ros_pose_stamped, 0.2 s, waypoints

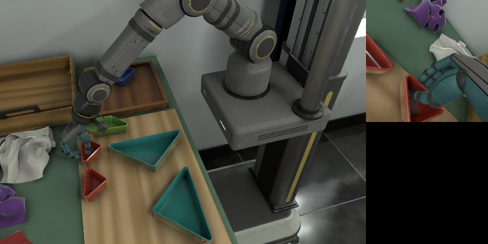R 581 87 821, -16 0 -99, 99 -1 -16, 17, tips 13 24 104, 20 54 105, 5 54 105. Base. Camera 473 723 1486, -20 -70 -69, -96 28 0
pose: {position: {x: 0.5809, y: 0.0867, z: 0.8211}, orientation: {x: -0.707, y: -0.703, z: 0.055, w: 0.055}}
gripper: {position: 0.0173}
thumb: {thumb_x: 0.0126, thumb_y: 0.0242, thumb_z: 0.1045}
index: {index_x: 0.0197, index_y: 0.0540, index_z: 0.1048}
middle: {middle_x: 0.0052, middle_y: 0.0544, middle_z: 0.1051}
base: {forward: 0.0000, left: 0.0000, turn_left: 0.000}

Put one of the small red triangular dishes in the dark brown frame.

pose: {position: {x: 0.5801, y: 0.0866, z: 0.8180}, orientation: {x: -0.707, y: -0.703, z: 0.055, w: 0.055}}
gripper: {position: 0.0177}
thumb: {thumb_x: 0.0126, thumb_y: 0.0236, thumb_z: 0.1045}
index: {index_x: 0.0198, index_y: 0.0541, index_z: 0.1048}
base: {forward: 0.0001, left: -0.0001, turn_left: 0.000}
